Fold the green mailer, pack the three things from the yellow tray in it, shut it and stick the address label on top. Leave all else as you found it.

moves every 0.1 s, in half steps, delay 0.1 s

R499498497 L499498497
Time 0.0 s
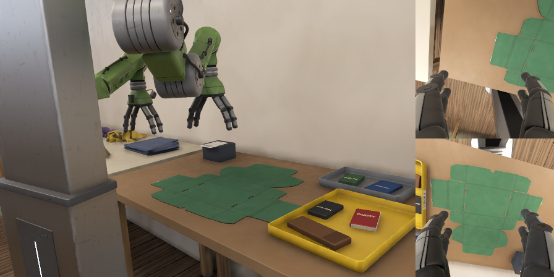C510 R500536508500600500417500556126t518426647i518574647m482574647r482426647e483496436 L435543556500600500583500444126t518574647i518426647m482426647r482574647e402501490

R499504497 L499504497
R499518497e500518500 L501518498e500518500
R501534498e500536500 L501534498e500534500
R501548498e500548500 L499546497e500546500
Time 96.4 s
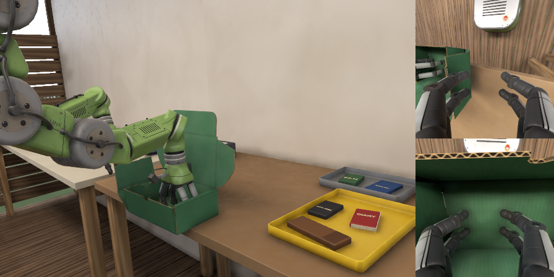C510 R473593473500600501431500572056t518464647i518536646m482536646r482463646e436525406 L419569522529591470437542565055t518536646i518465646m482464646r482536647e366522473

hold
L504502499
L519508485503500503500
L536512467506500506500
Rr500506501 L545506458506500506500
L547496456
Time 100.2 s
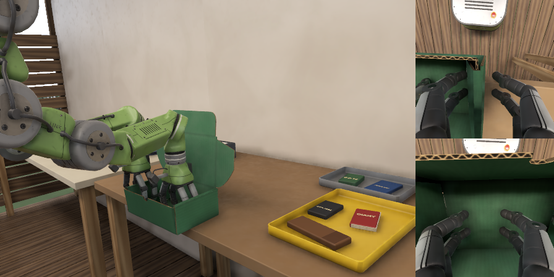C510 R473593473500600501431499572056t518464647i518536647m482536647r482464646e436525406 L440590498504600496430506572043t518520646i518461647m482460646r482521647e372530462

L501506503503500503500t500495500r500495500
Lt500495500i500501500r500495500
L502504501501500503500t500495500r500495500
Lt500495500r500495500
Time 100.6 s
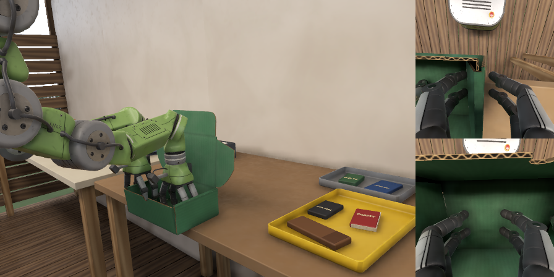C510 R473593473500600501431500572056t518464647i518536646m482536646r482464646e436525406 L440591498503600497430504572036t518513646i518461647m482460646r482515647e372530462

Ri500501502r500503502 Lt500495500r500495500
Lt500495500r500495500
Lt500495500r500495500
Lt500499500r500499500
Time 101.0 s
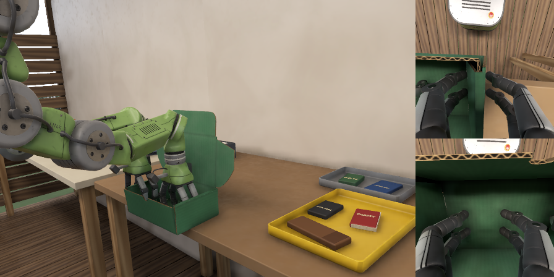C510 R473592473500600501431500572056t518464647i518536646m482536646r482464647e436525406 L440591498502600498430503572031t518507647i518461647m482460646r482509647e372530462

Rr500503501 Lt500491495i500518497m500517498r500486493
L504502501t500480488i500535490m500534491r500472482
Lt500473481i500544483m500544484r500464472
Li500533487m500533487r500466474
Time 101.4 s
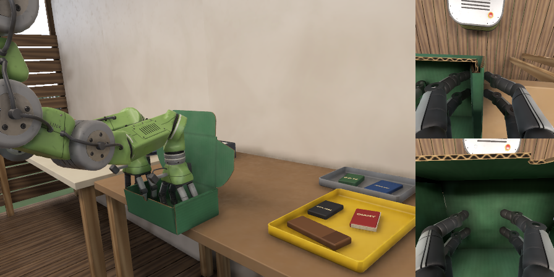C510 R473592473501600500431500572056t518464647i518536646m482536646r482464647e436525406 L439591498501600498430502572016t518503645i518471645m482471645r482503645e372530462

Lt500475485i500526490m500525490r500467476
Lt500476485i500526489
hold
Ri500504502r500505500 Lm500527489
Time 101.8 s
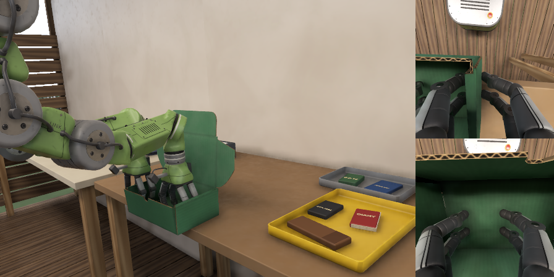C510 R473592474501600500431500572055t518464647i518535646m482536646r482463647e436525406 L439592499501600498430502572003t518498644i518479644m482479643r482498643e372530462

hold
Rr500506500
hold
Ri500505501 L509500497
Rr500507500 L509506497
L509510497
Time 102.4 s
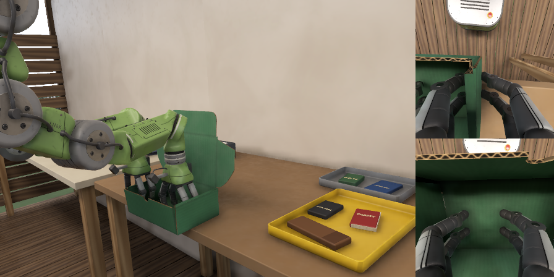C510 R473592474500600500431500572055t518464647i518535646m482536646r482463647e436525406 L439592499501600498430502572003t518498644i518479644m482479644r482498643e372531462

Ri500505502m500499500 L510516495
L510520495
Rm500499501 L510524495i500530486m500530486r500468475
Ri500506502r500507500 L509526497
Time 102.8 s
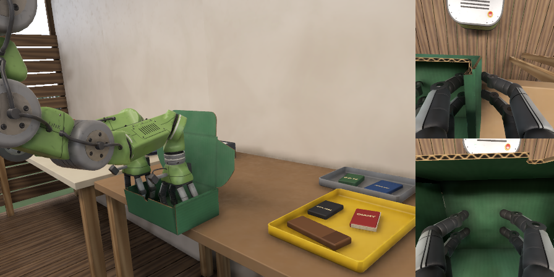C510 R473593474501600501431500572055t518464647i518535646m482536646r482463647e436525406 L439592499502600498431503572003t518498644i518479643m482479643r482498643e372531462

hold
Ri500507502r500507500
Rr500507500
Ri500507502
Rr500507500
R498524493t500498500i500510502m500502500r500505500
R498486493t500492500i500517501m500508500r500498501 L510520495
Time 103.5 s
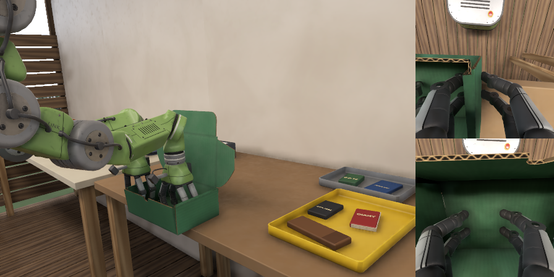C510 R473592473501600501431500572055t518464647i518535646m482536647r482464647e436526406 L439592499502600498431503572002t518498644i518479643m482479643r482498643e372531462

R497440495t500489500i500523500m500513500r500492501 L508514494
R504398501i500512499m500510500r500488500 L504508495
R504388495498504499500i500499499m500505499r500491499 L499504496
R516400476498524499500i500494499m500501499 L499504496
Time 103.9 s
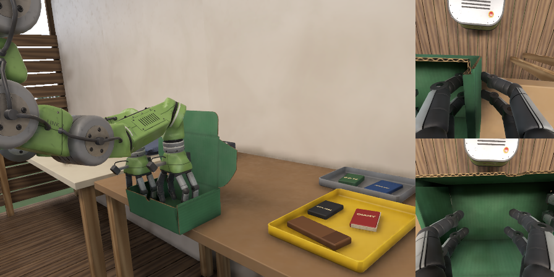C510 R473581473500600500431500572084t518454647i518554647m482547647r482458648e435522405 L440592499502600498431503572003t518498643i518479643m482479643r482498643e372531462

R530420457500548500500i500494500 L501504496
R541448442499564502500i500497500 L503504499500504500500
R550470436499572502500r500499500 L505504504500508500500
R553482433497576501500
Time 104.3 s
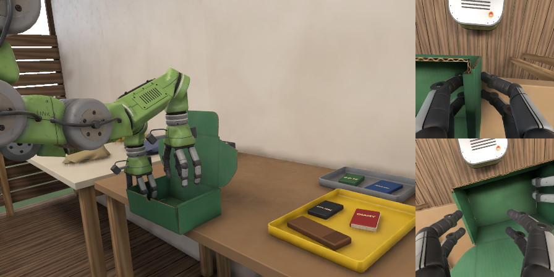C510 R478564466501600501455500589079t518453647i518548647m482548646r482454647e436514402 L440592499502600497431503573003t518497643i518479644m482479643r482498643e373530462

R550484434498576499500e507490477
R548484435498574499500e509496478
R547482437498574499500e510498482
R549480438500574500500e513500485
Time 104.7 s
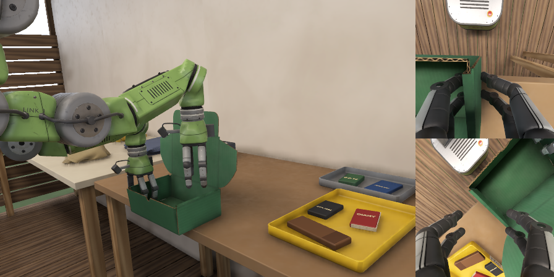C510 R489560452500600500508500600079t518453647i518547647m482548646r482453647e438512397 L441592499502600497433503574003t518497643i518479644m482479643r482498643e373530462

R549482438500574500500e515500486
R550482436498574499500e517498486
R548482440498570499500e516496488
R529488461498546499500e511496493
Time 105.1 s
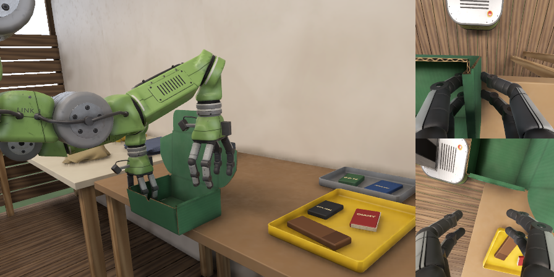C510 R500556439500600500559500581079t518453647i518547647m482548646r482453647e441511393 L441592499502600497433503574003t518497643i518479644m482479643r482498643e373531462

R511496485498518499500e503498497
R501500498499504497500e498500499
Re498502499
hold
